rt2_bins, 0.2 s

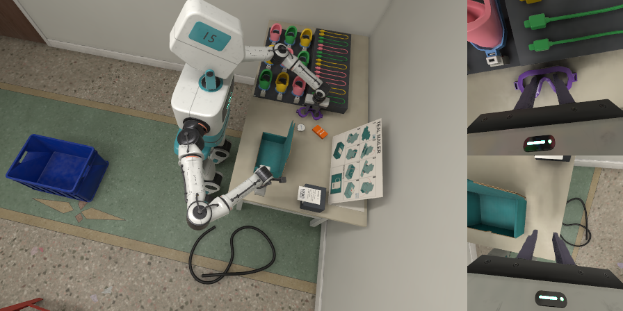R 379 -259 922, 6 17 -98, 0 -99 -17, 40. L 588 326 795, 0 12 -99, 100 0 0, 42. Base. Camera 313 -688 2159, -8 41 -91, 97 24 2

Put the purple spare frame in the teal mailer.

0 128 128 128 128 128 128 175 128 128 128 128 128 128 173 128 128 128
